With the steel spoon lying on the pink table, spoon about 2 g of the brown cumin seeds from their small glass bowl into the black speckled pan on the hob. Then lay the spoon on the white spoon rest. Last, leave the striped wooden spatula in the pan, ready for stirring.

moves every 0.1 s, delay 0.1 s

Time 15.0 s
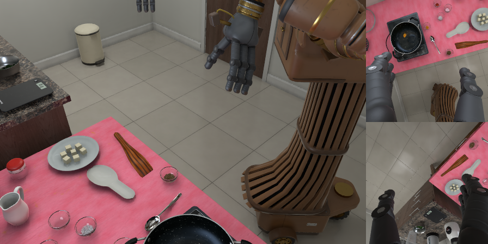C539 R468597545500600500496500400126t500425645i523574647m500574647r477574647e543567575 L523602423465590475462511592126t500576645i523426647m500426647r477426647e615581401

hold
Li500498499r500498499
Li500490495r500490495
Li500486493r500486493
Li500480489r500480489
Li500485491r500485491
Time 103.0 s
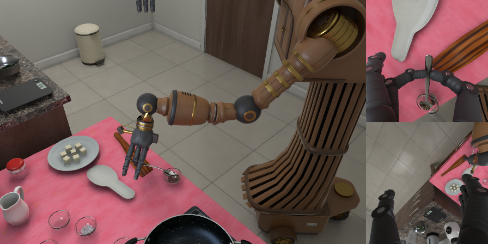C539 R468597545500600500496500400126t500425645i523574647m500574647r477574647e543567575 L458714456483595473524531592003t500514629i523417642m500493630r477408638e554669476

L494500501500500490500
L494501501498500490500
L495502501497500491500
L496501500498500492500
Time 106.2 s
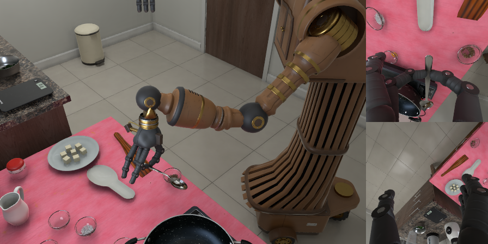C539 R468597546500600500496500400126t500425645i523574647m500574647r477574647e543567575 L472690427493596473567525570003t500514629i523417642m500493630r477408638e557662452

L524492468503516502500
L525494467504516502500
L522493469506514502500
L518492472509511503500
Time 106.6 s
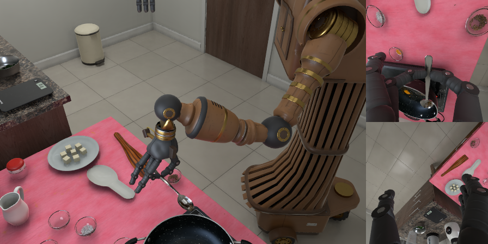C539 R468597546500600500496500400126t500425645i523574647m500574647r477574647e543567575 L481688414485597479579524556003t500514629i523417642m500493630r477408638e569661437

L513489476512507503500
L508487479515503504500
L505487480517500504500
L504487480517499504500
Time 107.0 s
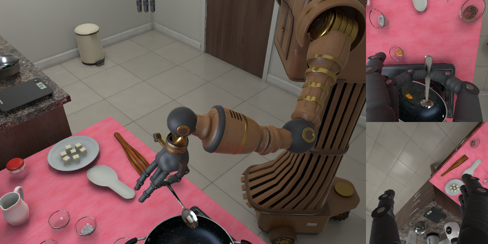C539 R468597546500600500496500400126t500425645i523574647m500574647r477574647e543567575 L487682403478597503583517553001t500513628i523417642m500494630r477408638e580648418

L504487481517499506500
L504488482517498507500t500497500
L505490483515498508500t500498501i500480487m500500502r500489491
L503494490509499505500t500496501
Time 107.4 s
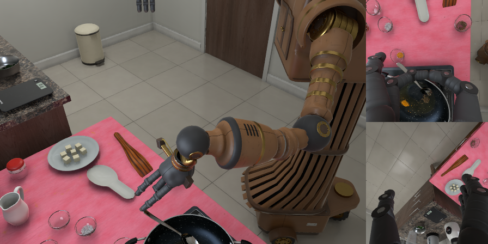C539 R468597546500600500496500400126t500425645i523574647m500574647r477574647e543568575 L488677396468591526580512558000t500511628i523413640m500496629r477406637e585640411

L501498497503499502500t500496501
Lt500495500
L500500501500500500500t500499499i500499499m500503499r500499499
Lt500498498i500502502m500504498r500503502
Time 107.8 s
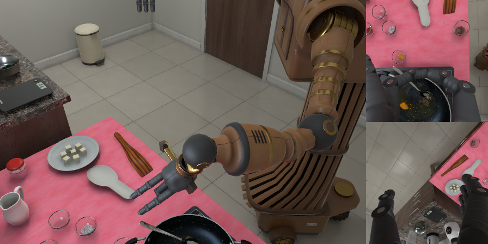C539 R468597546500600500496500400126t500425645i523574647m500574647r477574647e543568575 L488677395466590528580511559000t500509630i523398630m500494631r477398629e586639410

Li500504503m500505498r500504504
Li500504504r500506505
Li500504503r500506505
Li500505504
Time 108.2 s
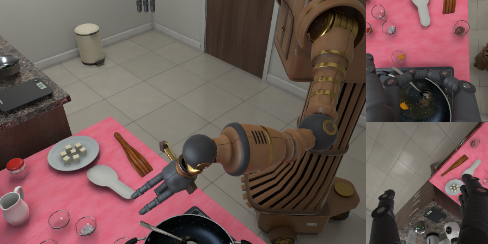C539 R468597546500600500496500400126t500425645i523574647m500574647r477574647e543568575 L488677395466590528580511559000t500509629i523402633m500495631r477403634e586639410

Lt500499499m500503498
Li500504503
Li500502501
hold
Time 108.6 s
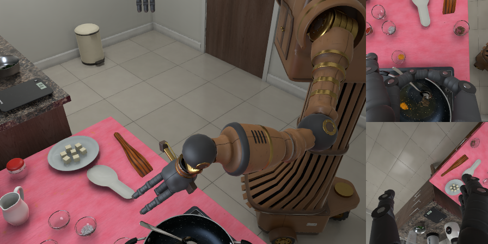C539 R468597546500600500496500400126t500425645i523574647m500574647r477574647e543568575 L488677395466590528580511559000t500510629i523407637m500496631r477406636e586639410

Li500501501
Li500502501
Li500502501m500502498
Li500501500
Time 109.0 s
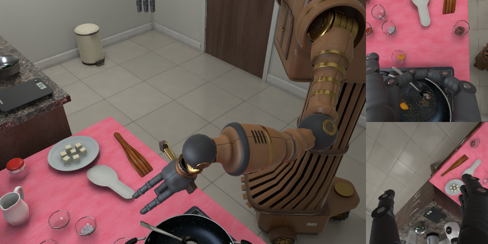C539 R468597546500600500496500400126t500425645i523574647m500574647r477574647e543568575 L488677395466590528580511559000t500510629i523409638m500496631r477406636e586639410

hold
hold
Lt500499499
hold
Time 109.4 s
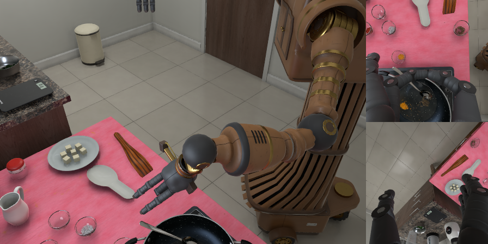C539 R468597546500600500496500400126t500425645i523574647m500574647r477574647e543568575 L488677395466590528580511559000t500510629i523409638m500495630r477406636e586639410

hold
hold
Lt500499499m500502499
hold
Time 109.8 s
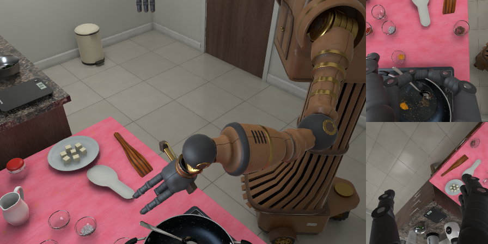C539 R468597546500600500496500400126t500425645i523574647m500574647r477574647e543568575 L488677395466590528580511559000t500510629i523409638m500495630r477406636e586639410

hold
hold
hold
hold
